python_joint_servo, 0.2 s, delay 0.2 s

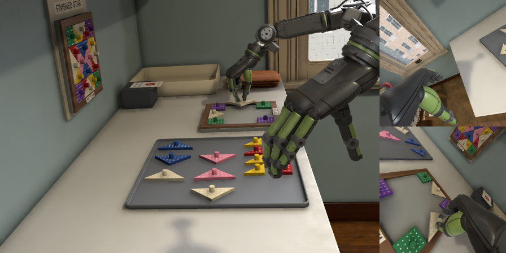R joints 82 97 -91 88 106 -46 -24, 407 -569 808, 0 0 -100, 99 15 0, 1, tips 16 34 125, 17 56 126, 6 44 66, -10 42 59, -21 40 53. L joints 70 59 -39 108 65 -96 35, 497 315 971, 0 0 -100, -100 0 0, 96, tips 15 12 123, 21 -106 124, 4 -106 125, -13 -107 122, -28 -104 102. Torso joints 288. Base. Camera 709 846 1223, -8 -94 -33, -99 11 -8
right.servo_j([1.431, 1.692, -1.586, 1.543, 1.846, -0.807, -0.419])
right.gripper.move(0.001)
right.move_thumb(0.016, 0.034, 0.125)
right.move_index(0.017, 0.056, 0.126)
right.move_middle(0.006, 0.044, 0.066)
right.move_ring(-0.010, 0.042, 0.059)
right.move_little(-0.021, 0.040, 0.053)
left.servo_j([1.215, 1.036, -0.679, 1.893, 1.138, -1.674, 0.619])
left.gripper.move(0.096)
left.move_thumb(0.015, 0.012, 0.123)
left.move_index(0.021, -0.106, 0.124)
left.move_middle(0.004, -0.106, 0.125)
left.move_ring(-0.013, -0.107, 0.122)
left.move_little(-0.028, -0.104, 0.102)
torso.move(0.288)
base.move(0.000, 0.000, 0.000)

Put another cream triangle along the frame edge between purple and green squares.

right.servo_j([1.430, 1.685, -1.589, 1.537, 1.855, -0.806, -0.431])
right.gripper.move(0.000)
right.move_thumb(0.017, 0.043, 0.123)
right.move_index(0.018, 0.047, 0.123)
right.move_middle(0.006, 0.044, 0.065)
right.move_ring(-0.010, 0.041, 0.059)
right.move_little(-0.021, 0.041, 0.053)
